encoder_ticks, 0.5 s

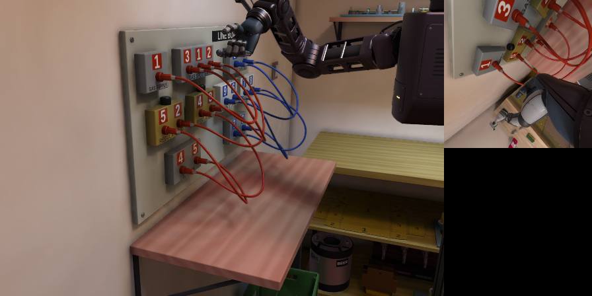R joints 71 38 -44 115 78 -72 169, 512 6 493, 33 94 1, 30 -9 -95, 22, tips 12 15 105, 13 63 105, 6 36 62, -8 34 56, -18 33 50. Torso joints 877. Base. Camera 298 962 547, 21 -93 -30, -98 -22 0
2859,2475,1547,3360,2933,1224,3976,22,12,15,105,13,63,105,6,36,62,-8,34,56,-18,33,50,877,0,0,2048

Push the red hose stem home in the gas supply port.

2813,2477,1612,3501,2815,1201,4008,22,12,16,104,13,63,105,6,36,62,-8,34,56,-17,33,49,877,0,0,2048
